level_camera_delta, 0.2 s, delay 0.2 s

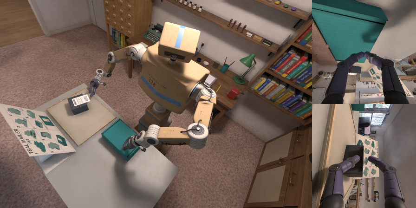R -387 949 756, -7 0 -100, 0 -100 0, 20, tips 0 -19 146, 0 18 147. L -58 892 336, -45 87 21, -42 0 -91, 0, tips 0 8 145, 0 -6 146. Base. Camera 1932, 12 79 59, 99 -15 0

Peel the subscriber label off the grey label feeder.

R501500498500500500499t500500500i500499499 L501500499t500497499i500504499 B500500500
